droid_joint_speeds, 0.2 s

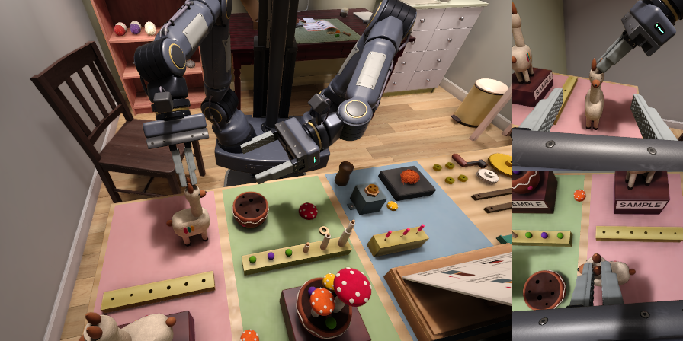R joints -68 23 -80 86 24 55 144, 543 -204 206, 56 19 -81, 32 -95 0, 9. L joints -26 21 -7 97 74 42 75, 508 -74 224, 33 -91 -24, -94 -34 0, 82. Torso joints 274. Base. Camera 881 -75 591, -69 1 -73, -1 100 2

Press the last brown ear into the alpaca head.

[0.05, 0.01, 0.05, 0.10, 0.04, -0.11, -0.06, 1.00, 0.00, 0.01, 0.00, -0.01, 0.00, 0.00, 0.00, 0.26, -0.001, 0.000, 0.000, 0.00]
